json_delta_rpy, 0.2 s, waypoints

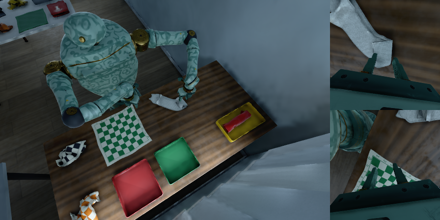R 309 31 98, -1 0 -100, 71 70 0, 44. L 427 370 68, -1 -13 -99, 14 98 -13, 44. Base. Camera 814 -3 1005, -37 21 -91, 50 87 0

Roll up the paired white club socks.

{"right": {"position": {"x": 0.0, "y": 0.1, "z": 0.0}, "grip": 0.39}, "left": {"position": {"x": -1.8, "y": 3.5, "z": -12.6}, "rotation": {"roll": -2.0, "pitch": 0.3, "yaw": 4.0}}, "base": {"forward": -0.1, "left": -0.1, "turn_left": 0.0}}
